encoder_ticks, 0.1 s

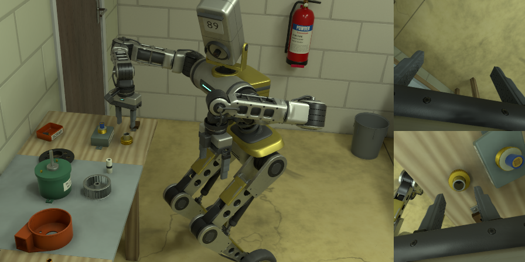R joints 101 36 -89 109 101 -94 -143, 398 -112 88, 0 0 -100, 59 -81 0, 48. L joints 3 112 15 109 117 -99 23, 331 400 185, 0 0 -100, 0 100 0, 110. Torso joints 220. Base. Camera 1035 1450 1028, -45 -74 -50, -87 50 5
3196,2460,1040,3290,3195,976,424,48,2078,3328,2221,3283,3383,926,2312,110,220,0,0,2048

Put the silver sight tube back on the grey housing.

3191,2460,1037,3292,3190,980,428,48,2078,3328,2221,3283,3383,926,2312,110,220,0,0,2048
